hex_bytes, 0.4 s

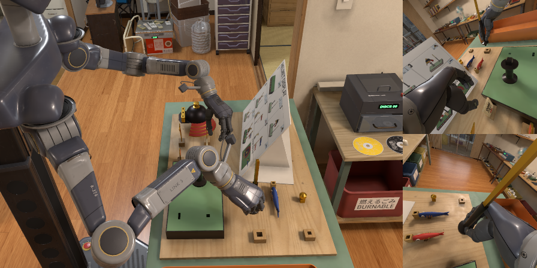R 118 838 704, 15 95 26, 86 0 -51, 3, tips 14 39 123, 25 61 126, 5 52 123, -10 43 56, -22 42 51. L 27 823 1007, -8 97 -23, -75 10 65, 36, tips 15 -21 124, 24 -72 125, 6 -72 125, -10 -40 66, -21 -39 60. Base. Camera 975, -2 63 78, 100 3 0

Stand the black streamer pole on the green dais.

66A39D7CE80180680AFFF8148088047FD7ED7F980C80D80A800800800800800800800800800800800800A01800800800800800800800800800800800800800800800800800800
